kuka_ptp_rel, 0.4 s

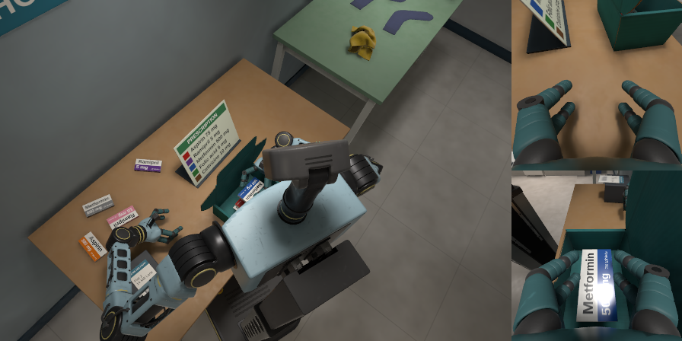R joints 5 44 -33 106 94 -76 3, 304 -88 930, -30 76 -57, 93 37 0, 47, tips 19 -32 131, 19 32 131, -19 32 131, -19 -32 131. L joints -17 51 -14 97 103 -57 -4, 346 223 861, 14 -77 -62, -98 -18 0, 68, tips 19 42 132, 19 -42 131, -19 -41 131, -19 42 131. Torso joints 822. Base. Camera -119 290 2105, 36 -32 -88, -50 -86 11

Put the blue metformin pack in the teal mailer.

R: PTP_REL {A1 -0.17, A2 -4.53, A3 -3.12, A4 -8.21, A5 -2.78, A6 2.21, A7 -6.03}
R: GRIP(46.7)
R: SET_middle({middle_x 0.0, middle_y -0.1, middle_z -1.0})
R: SET_ring({ring_x 0.0, ring_y 1.0, ring_z 0.0})
L: PTP_REL {A1 10.27, A2 -3.43, A3 -1.01, A4 -4.97, A5 -3.50, A6 4.32, A7 12.82}
L: GRIP(111.7)
L: SET_thumb({thumb_x 0.0, thumb_y 14.1, thumb_z 0.2})
L: SET_index({index_x 0.0, index_y -13.7, index_z -0.7})
L: SET_middle({middle_x 0.0, middle_y -14.6, middle_z 0.1})
L: SET_ring({ring_x 0.0, ring_y 14.6, ring_z 0.1})
